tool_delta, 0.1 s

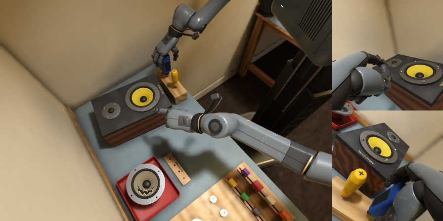R -56 743 666, 0 100 0, -86 0 -52, 62, tips 17 8 124, 27 86 125, 6 86 125, -16 87 121. L -38 690 355, -28 84 46, 95 30 2, 0, tips 35 -78 94, 30 -110 121, 6 -40 65, -13 -38 59. Base. Camera 928, -7 87 48, 100 9 0

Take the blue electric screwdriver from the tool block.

R498501500500500500490t500505500i499494500m500495500r500495500 L500500500t500500500i500499499m500500500r500500500 B500500500
